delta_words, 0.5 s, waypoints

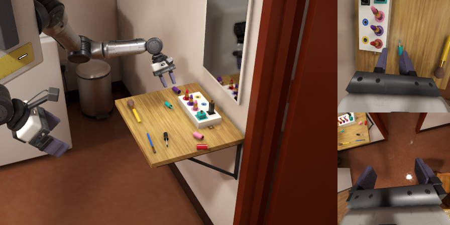R -270 697 866, 62 74 28, 37 4 -93, 94. L 9 1060 1692, 37 84 -40, -91 24 -33, 30. Base. Camera 2016, 0 58 81, 100 -1 0

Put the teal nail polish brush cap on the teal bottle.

R right 0 L left 19 down 53 away 6 tipnear 15 ccw 15 tipleft 8 B500500500
